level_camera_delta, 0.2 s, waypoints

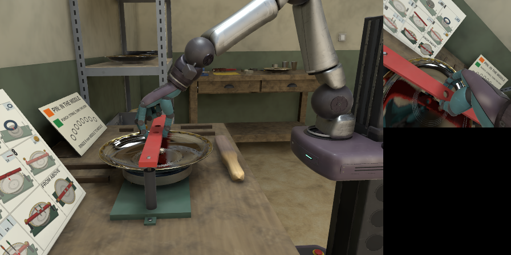R -98 217 704, -2 100 1, -100 -2 -3, 30, tips 15 25 124, 24 69 126, 7 70 125, -10 42 56, -22 42 51. Base. Camera 1147, 0 28 96, 100 1 0

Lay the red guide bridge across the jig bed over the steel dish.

R500506500500500500485t503532488i498483495m499485494r500500500l500500500 B500500500
